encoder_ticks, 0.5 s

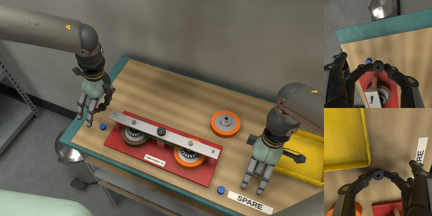R joints 85 62 -117 89 -61 1 -47, 462 -438 35, -7 2 -100, -96 26 8, 22, tips 0 -20 145, 23 79 145, 0 20 147, -23 79 145. L joints 102 1 -141 75 -46 25 -44, 584 84 89, -5 5 -100, 86 -50 -7, 22, tips 0 22 145, 23 -78 145, 0 -18 146, -23 -78 145. Torso joints 892. Base. Camera 80 -229 838, 57 12 -82, 16 -99 -4
3014,2753,715,3066,1352,2057,1512,22,0,-20,145,23,79,145,0,20,147,-23,79,145,3204,2064,443,2896,1522,2337,1551,22,0,22,145,23,-78,145,0,-18,146,-23,-78,145,892,0,0,2048

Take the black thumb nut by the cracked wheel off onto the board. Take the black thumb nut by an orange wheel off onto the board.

3015,2754,714,3068,1353,2056,1511,8,0,-17,144,23,87,140,0,14,145,-23,86,141,3099,2059,478,2790,1477,2306,1302,8,0,14,142,23,-79,145,0,-6,142,-23,-78,145,891,0,0,2048
